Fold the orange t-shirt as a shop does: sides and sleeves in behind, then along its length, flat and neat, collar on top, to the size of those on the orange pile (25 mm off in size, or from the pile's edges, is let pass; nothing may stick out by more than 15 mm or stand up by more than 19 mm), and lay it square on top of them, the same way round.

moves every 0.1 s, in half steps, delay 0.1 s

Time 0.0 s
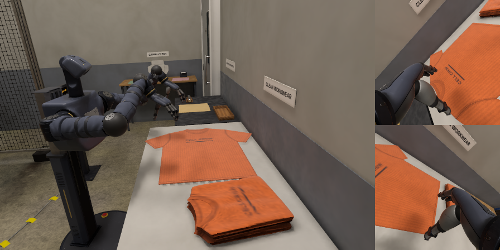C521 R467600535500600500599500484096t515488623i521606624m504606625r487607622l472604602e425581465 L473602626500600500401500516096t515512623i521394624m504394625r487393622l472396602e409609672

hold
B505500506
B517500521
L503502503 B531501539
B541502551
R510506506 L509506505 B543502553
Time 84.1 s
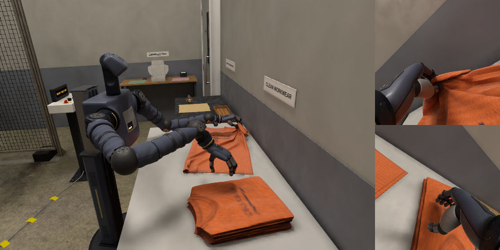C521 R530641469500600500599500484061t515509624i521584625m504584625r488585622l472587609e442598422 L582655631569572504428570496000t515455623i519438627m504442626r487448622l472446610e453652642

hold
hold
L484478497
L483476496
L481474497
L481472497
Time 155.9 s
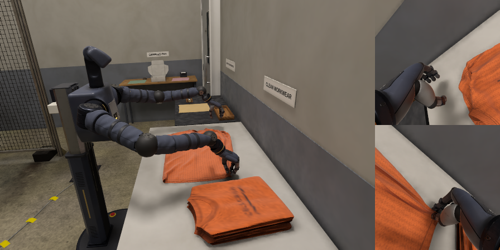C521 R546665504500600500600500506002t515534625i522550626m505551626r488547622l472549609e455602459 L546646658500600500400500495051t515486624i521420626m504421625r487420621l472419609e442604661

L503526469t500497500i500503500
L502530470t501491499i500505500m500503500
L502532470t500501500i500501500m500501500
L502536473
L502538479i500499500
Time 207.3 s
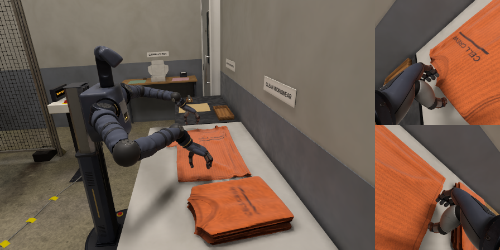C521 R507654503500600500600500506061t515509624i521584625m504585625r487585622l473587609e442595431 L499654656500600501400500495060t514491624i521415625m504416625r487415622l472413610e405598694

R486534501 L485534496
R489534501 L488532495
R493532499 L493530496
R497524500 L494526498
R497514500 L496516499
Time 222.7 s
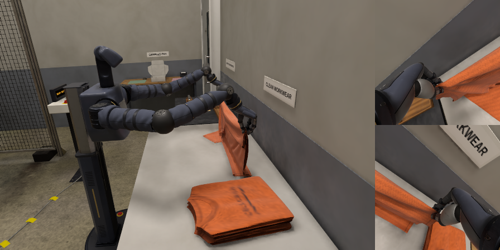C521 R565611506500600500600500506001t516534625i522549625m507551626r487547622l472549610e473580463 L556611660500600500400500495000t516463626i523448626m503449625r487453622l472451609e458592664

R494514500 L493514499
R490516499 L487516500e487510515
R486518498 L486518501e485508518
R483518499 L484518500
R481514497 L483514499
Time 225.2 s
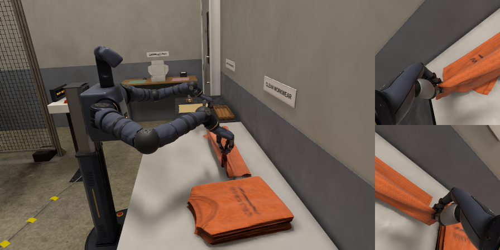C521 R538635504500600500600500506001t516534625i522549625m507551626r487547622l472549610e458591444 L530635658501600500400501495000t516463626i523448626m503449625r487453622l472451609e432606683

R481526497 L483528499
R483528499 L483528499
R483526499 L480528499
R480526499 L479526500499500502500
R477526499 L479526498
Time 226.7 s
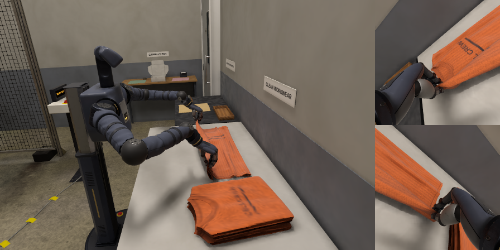C521 R519652503501600500600499506001t516534625i522549625m507551626r487547622l472549610e447597435 L511652657502600500400502495000t516463626i523448626m503449625r487453622l472451609e412605691

R473512498 L474510499
R476510498501500498500 L474512499
R477512499 L474512499500500497500
R477512499500500497500 L477512499
R479514498 L480514499500500497500
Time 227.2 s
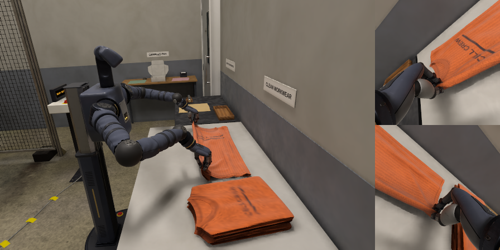C521 R512655503502600500600498506001t516534625i522549625m507551626r487547622l472549610e443596432 L503655657504600500400504495000t516463626i523448626m503449625r487453622l472451609e405601693

R480516499 L483514499
R483516499 L483516499500500497500
R484516500500500497500 L484516500
R486516498 L484516500500500497500
R488516498 L486516498
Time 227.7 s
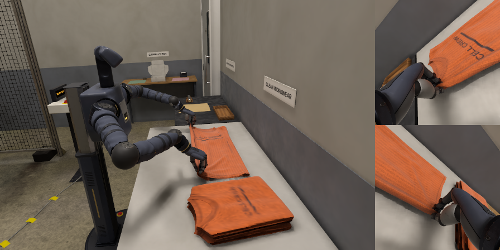C521 R507659503504600500600496505001t516534625i522549625m507551626r487547622l472549610e441598431 L499659656507600500400507494000t516463626i523448626m503449625r487453622l472451609e401598694

R490516499501500498500 L488516498501500498500
R490516499 L490516499500500497500
R492516501500500497500 L492516501500500497500
R493514499 L493514499
R494512500 L496512499501500498500
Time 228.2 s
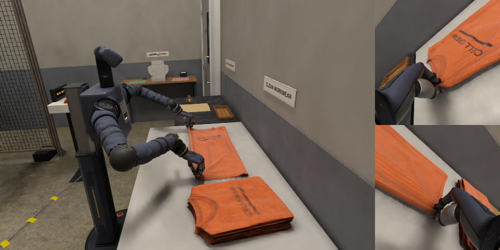C521 R504663502506600500600494505001t516534625i522549625m507551626r487547622l472549610e439600430 L496663656509600500401509494000t516463626i523448626m503449625r487453622l472451609e399597695

L497508500
hold
hold
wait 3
R497500500t502528488i497488494m498494496r500504501l499504501 L498498499t502471487i497514494m501504497r500496501l499496502
R496500502t500503498i499510502m498512501r498521502l496519503 L495498496t500497497i499492501m501486501r499479503l496482504
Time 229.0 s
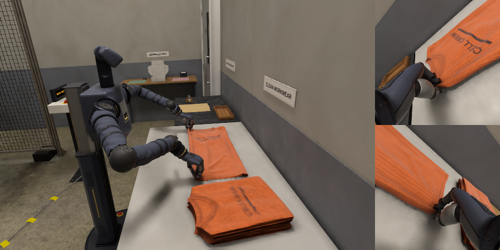C521 R503665502507600500600493505001t516534625i522549625m507551626r487547622l472549610e439600430 L495665656510600500401510495000t516463626i523448626m503449625r487452622l472451609e399598694

R495500503t499476500i500532501m498532500r498537501l499534501 L495500496t499524500i500469501m500468501r499463501l499465501
R495500503500498503500t500469500i501536500m499536500r500532499l502531499 L495500496500500503500t500529500i500469500m501465500r499464499l501467499
R496500502t500468499i500530498m499525498r502518498l503523496 L494500498t500534500i498475499r501479497l502479497
R496500499499500504500t500485499m500512498r502509498l502512497 L496500499500500503500t500518498i498487497r501491498l503490498
R493500499t500496499i500504499r501506499l501507498 L494500500499500504500t500508499r501497499l502495498
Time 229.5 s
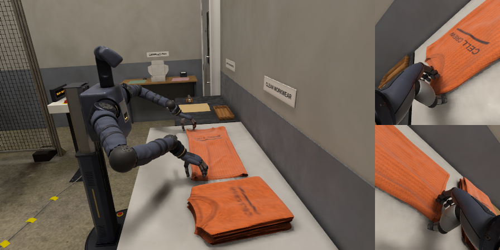C521 R502665503505600500600495506067t515506625i521587626m504587626r487584623l472587610e439600430 L494665655509600500401509495063t515492625i521415627m504412626r487413622l471413610e399597695

R494500500500500503500 L496500499499500504500
R496500499500500503500 L497498500i500499500
R497496500499500504500 L497498500500500503500t500499500
R497494500499500504500 L497494500500500506500l499496499
R497490500500500503500 L497490500
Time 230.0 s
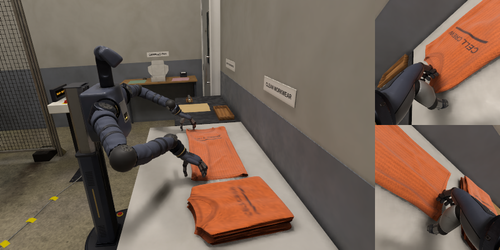C521 R500665503501600500600499506070t515505624i521589625m504590625r487589622l472592608e439600430 L492665655505600500400505495070t515496624i521411625m504411625r487410622l473412610e399597695

R500484500 L498484499500500503500
R500476500 L500476500499500504500
R503464500 L504464498499500504500
R509454502 L510454498500500503500
R518452510 L518452491
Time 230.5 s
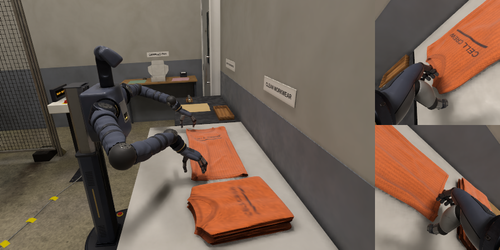C521 R500659503501600500600499506070t515505624i521589625m504590625r487589622l472592608e439598430 L492659655501600500400501494070t515496624i521411625m504411625r487410622l472408608e399595695

R523452519 L526452485
R529456530 L532456475e540522490
R533462538 L537462466
R532472543 L538472459
R528480544 L535480459
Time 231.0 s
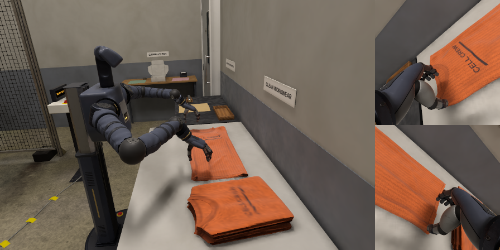C521 R508646511500600500600500506070t515505624i521589625m504590625r487589622l472592608e447595434 L501646649501600500400501494070t515496624i521411625m504411625r487410622l472408608e407600693

R523488541 L527488465
R517494530 L520494473
R508496515 L510496485500500500500
hold
R500500500 L498500499
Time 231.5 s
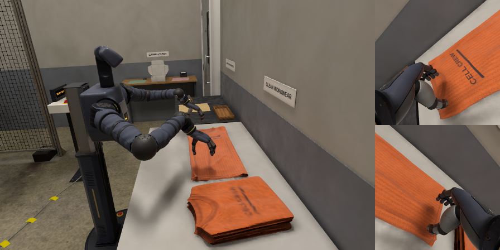C521 R513644518500600500600500506070t515505624i521589625m504590625r487589622l472592608e456596442 L506644641500600500400500494070t515496624i521411625m504411625r487410622l472408608e417607688

hold
L500500500
hold
L500500500
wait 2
R498502509t500507500i500495500m500495500r500495500l500495501 L499500492t500495500i500505500m500505500r500505500l500505501
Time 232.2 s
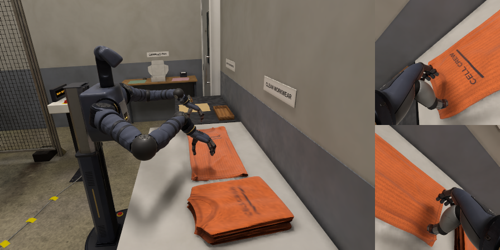C521 R513644518500600500600500506070t515505624i521589625m504590625r487589622l472592608e456596442 L506644641500600500400500494070t515496624i521411625m504411625r487410622l472408608e417607688

R496502517 L497502485
R492502525i500495500m500495500r500495500l500495500 L493502481t500495500i500505500m500505500r500505500l500505500
R491502526t500505500i500495500m500495500r500495500l500496500 L492502478t500495500i500505500m500505500r500505500l500504500
R490504528t500504500i500495500m500495500r500495500l500496500 L492504475t500496500i500505500m500505500r500505500l500504500
R488504529t500504500i500495500m500495500r500495500l500495500 L491506474t500496500i500505500m500505500r500505500l500505500
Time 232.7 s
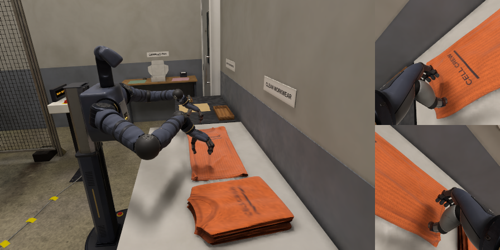C521 R512644523500600500600500506059t515511624i521584625m504584625r487584622l473585609e459597445 L505644638501600500400501494060t515491624i521416625m504416625r487416622l472415609e419609687

R489506532t500504500i500495500m500495500r500495500l500495500 L489508473t500496500i500505500m500505500r500505500l500504500
R487510534t500504500i500495500m500495500r500495500l500496500 L490510471t500496500i500505500m500505500r500505500l500504500
R487512534t500504500i500495500m500495500r500495500l500495500 L490510471t500496500i500505500m500505500r500505500l500505500
R486512532t500504500i500495500m500496500r500495500l500495500 L489512470t500496500i500505500m500505500r500505500
R486512532t500504500i500495500m500496500r500495500l500495500e518504525 L490514468t500496500i500505500m500505500r500505500l500505500
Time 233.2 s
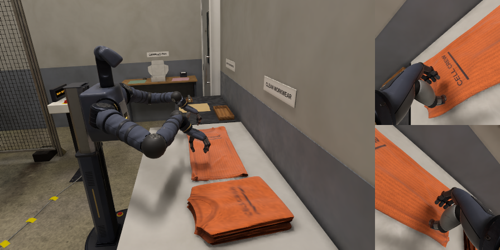C521 R508646532501600500600499506043t515518624i521575625m504576625r487575622l472578609e464600452 L503646630501600500400501494044t515484624i521425625m504424626r487424622l472422609e422612685

R486514532i500495500m500496500r500495500l500495500 L487514468t500496500i500505500m500505500r500505500l500505500
R486514532t500504500i500495500m500496500r500495500l500495500 L489514470t500496500i500505500m500505500r500505500l500505500
R484516531500500503500t500504500i500495500m500496500r500494500l500495500 L490516471t499496500i500505500m500505500r500505500l500505500
R485516530t500504500i500495500m500496500r500494500l500495500 L489518470t499495500i500505500m500505500r500505500l500505500
R485518530500500500500t500504500i500495500m500496500r500494500l500495500 L487518468t500495500i500505500m500506500r500505500l500505500
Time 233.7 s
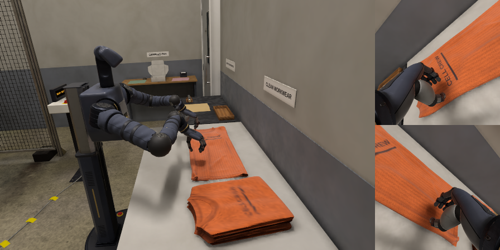C521 R504651541500600500600500506031t515523624i521567625m504569625r487567622l472570609e468602459 L500651621501600500400501494031t515478624i521433625m504432626r487432622l472430609e424617682

R484522528t500504500i500495500m500496500r500494500l500495500 L488520471t500495500i501505500m500506500r500505500l500505500
R484524525t500504500i500495500m500496500r500494500l500495500 L488524474t500495500i501505500m500506500r500505500l500506500
R486524522t500504500i500495500m500496500r500495500l500495500 L489524475t500495500i500505500m500506500r500505500l500506500
R489524519t500504500i500495500m500496500l500495500 L492524478t500495500i500505500m500505500r500505500l500505500e509508489
R493524515t500505500i500496500m500496500 L496524483502500501500t500495500i500504500e508508491
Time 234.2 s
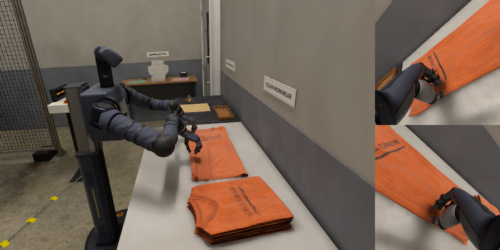C521 R500657549500600500600500506018t515529624i521560626m504563625r487558622l472562609e470607466 L497657613501600500400500494015t515471624i521440626m504441626r487440622l472438609e426622678

R495522509t500505500m500496500 L499522489t500495500
R498520506t500505500m500496500 L499520492t500495500
R499518504t500505500m500496500 L500518494t500497499i500502499m500501499
R500512503t500506498i500496498m500499499 Lt501493498i499504499m500502499
Rt500502500i499500500m499499500 L500504500t500498500i499500500m500499500
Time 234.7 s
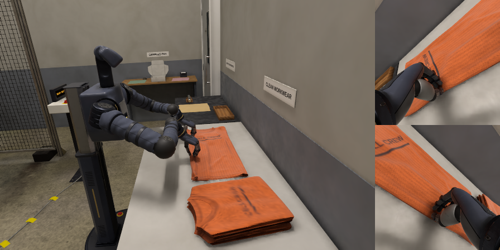C521 R499663551500600500600500506006t515536624i521556626m505557625r487557622l472558609e470610469 L496663610500600501400500494004t515464624i521444625m504444625r487443622l472441609e427625676

Rt500505498i500497499m500499499 Li500498501m500499501
Rt501510497i499495499m500497500 Lm500499500
Rt500498500i500501500m500501500
Rt500501500i500499500m500500501
R500502500t500496502i500502501 L499502502
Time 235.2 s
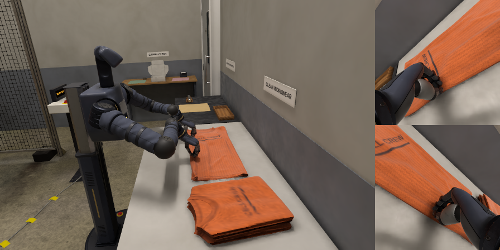C521 R499663551500600500600500506000t515542623i521553625m504555625r487557622l472558609e470610469 L496663610500600501400500494002t515462624i521444626m504444625r487443622l472441609e427625676

R500506500 L499506502
R499510502 L498510499497500500500
R499510502t500499500 L498512499
R500510500 L499510502
R500510500501502498500 L500510500
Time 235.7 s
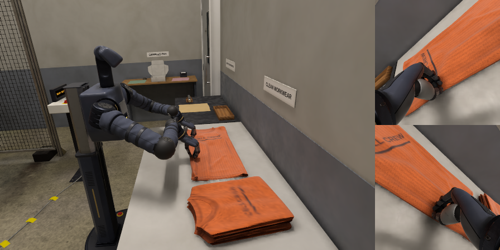C521 R499665552500600500600500506003t515538624i521555626m504556625r487557622l472558609e470611469 L496665610500600499400500494003t515462624i521444626m504444625r487443622l472441609e426625676

R500510500 L500510500
R500508500500500500500 L500508500
R498508499 L500508500
R498508499 L500508500
Lt500501500m500500501
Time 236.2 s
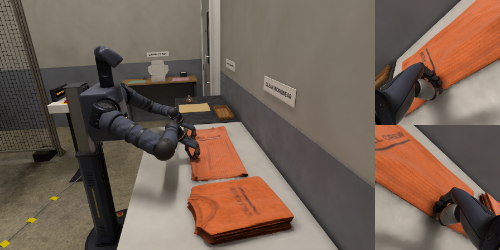C521 R499667552500600500600500505003t515538624i521555626m504556625r487557622l472558609e470612469 L496667610500600499400500494002t515462624i521444626m504444625r487443622l472441609e425626676

Li500500499
hold
Ri501501499 Lm500499500
Rm500501500
R501502496 L497502503
